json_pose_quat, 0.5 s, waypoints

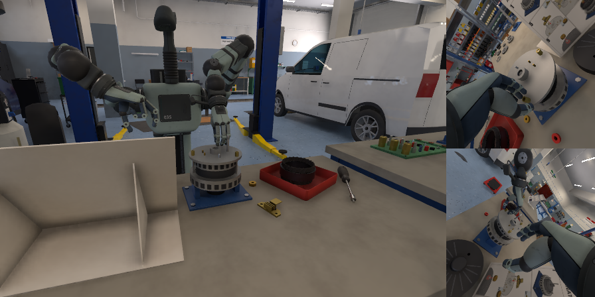R 551 -138 242, 3 21 -98, 11 97 21, 53, tips 13 7 104, 20 72 105, 6 72 106, -8 34 55. L 506 92 162, 0 -2 -100, -100 5 0, 21, tips 13 -22 105, 17 -56 105, 3 -56 105, -11 -57 102. Base. Camera 1192 -116 384, -90 30 -33, 31 95 1
{"right": {"position": [0.551, -0.138, 0.242], "rotation": [0.009, 0.059, 0.992, 0.108], "gripper": 0.053, "thumb": [0.013, 0.007, 0.104], "index": [0.020, 0.072, 0.105], "middle": [0.006, 0.072, 0.106], "ring": [-0.008, 0.034, 0.055]}, "left": {"position": [0.506, 0.092, 0.162], "rotation": [0.007, 0.690, -0.724, 0.005], "gripper": 0.021, "thumb": [0.013, -0.022, 0.105], "index": [0.017, -0.056, 0.105], "middle": [0.003, -0.056, 0.105], "ring": [-0.011, -0.057, 0.102]}, "base": [0.000, 0.000, 0.000]}

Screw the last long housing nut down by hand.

{"right": {"position": [0.551, -0.139, 0.242], "middle": [0.005, 0.073, 0.105], "ring": [-0.009, 0.034, 0.055]}, "left": {"position": [0.497, 0.088, 0.164], "rotation": [0.006, 0.812, -0.583, 0.005], "gripper": 0.018, "thumb": [0.013, -0.024, 0.105], "index": [0.017, -0.055, 0.105], "ring": [-0.011, -0.056, 0.102]}}
